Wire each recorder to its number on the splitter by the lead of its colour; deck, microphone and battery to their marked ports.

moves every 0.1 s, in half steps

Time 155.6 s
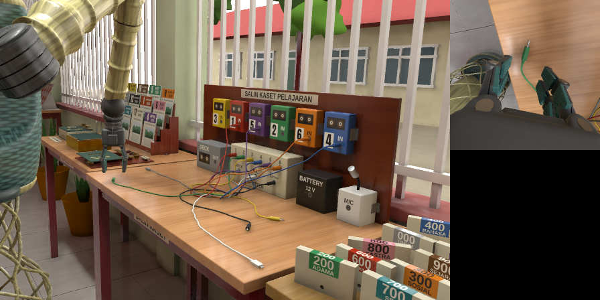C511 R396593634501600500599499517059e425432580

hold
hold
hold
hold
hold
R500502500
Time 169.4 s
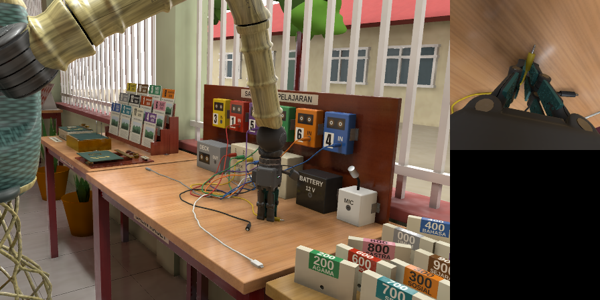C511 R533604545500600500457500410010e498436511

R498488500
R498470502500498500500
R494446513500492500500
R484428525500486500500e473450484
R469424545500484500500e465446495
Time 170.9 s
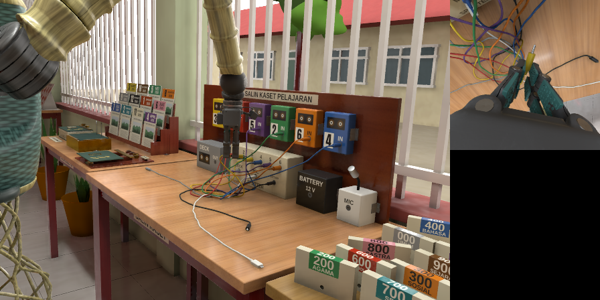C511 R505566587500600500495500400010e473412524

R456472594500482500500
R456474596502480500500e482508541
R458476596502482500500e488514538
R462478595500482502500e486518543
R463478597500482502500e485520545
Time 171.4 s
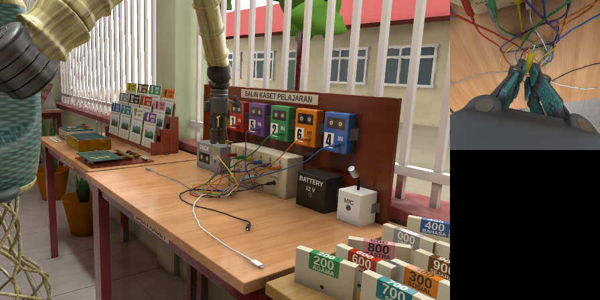C511 R493558616500600499515499401010e467415536

R461480599502482500500e485522547
R461480599502482500500e483522549
R461480597502482500500e482526551
R463480599502480500500
R463482599500480502500
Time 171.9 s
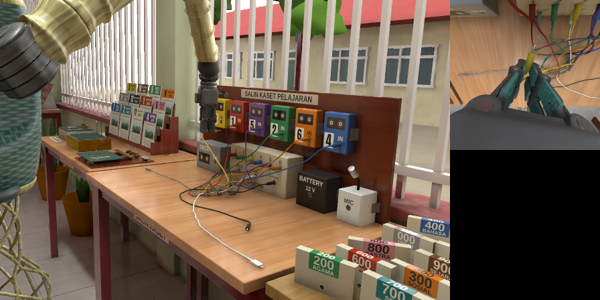C511 R482553643500600499532499405010e462422550

R463480599500482502500
R463482599502482500500
R463482599502482500500
R473486601502480500500e483556557
R494494600502478500500e491570556
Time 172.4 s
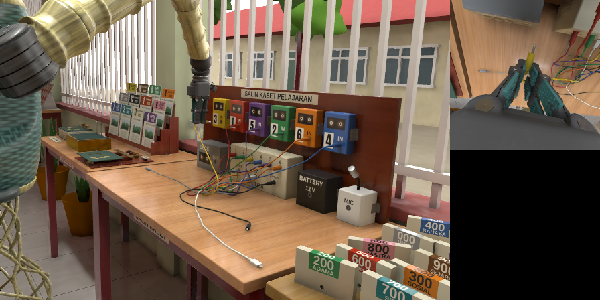C511 R472548670499600499548499413010e456434566

R525508581502482500500e502576548
R545518556502486500500
R546514533502492500500
R531506519
R516502510
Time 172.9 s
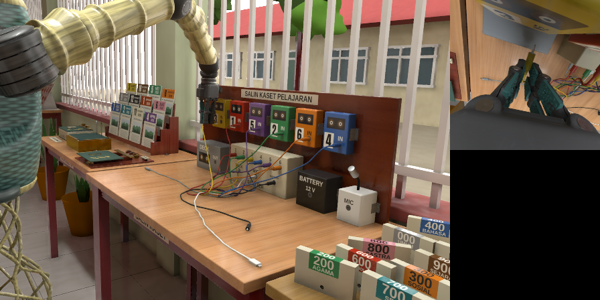C511 R481550684498600499558500418010e457451575

hold
hold
R500498498
hold
hold
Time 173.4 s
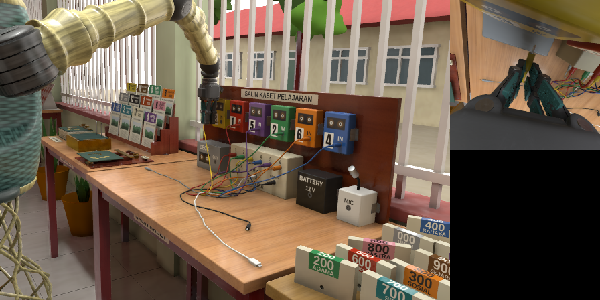C511 R481550685499600499558500418010e457451575

hold
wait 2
R505500503
R512500510
R516500514
R514500512
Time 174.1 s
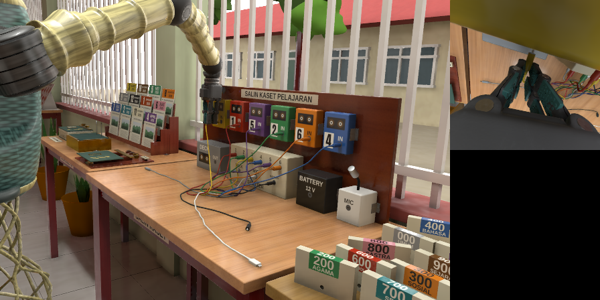C511 R484551687499600499558500418010e457454577

R512498510
R511498508
R516500510
R516500510
R515500508
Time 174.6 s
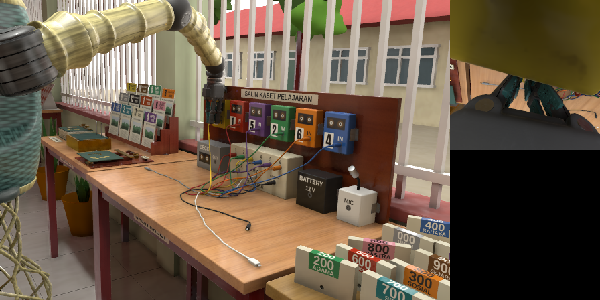C511 R486550689498600499558500418010e457458578

R518500509
R520500511
R520500511502500500500
R515500508502498500500
R504500497
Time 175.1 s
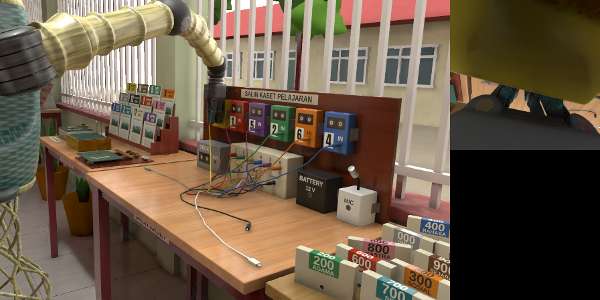C511 R487550689497600498558500419010e457461580

R497500492502500498500
hold
R497498494
R497498494
hold
R500498498500500500500
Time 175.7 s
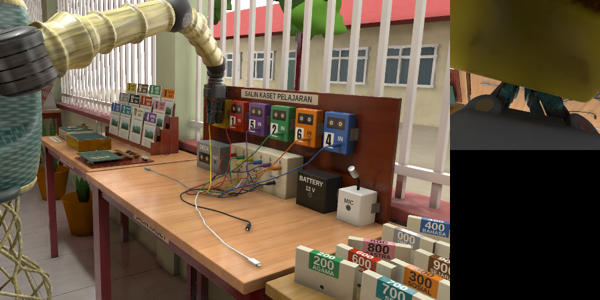C511 R487550689498600499559500419010e457458578

hold
hold
hold
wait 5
R498498500500500500515
hold
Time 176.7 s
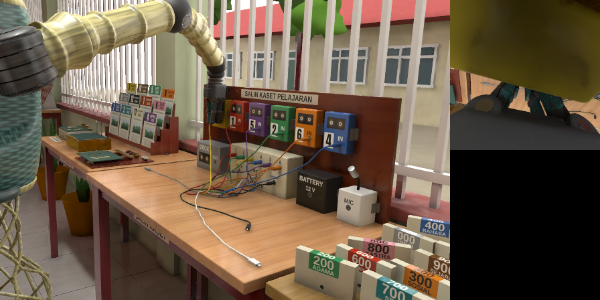C511 R487550689498600499559501419018e457459579

hold
hold
R500498498
R495486493
R484474486500496500500
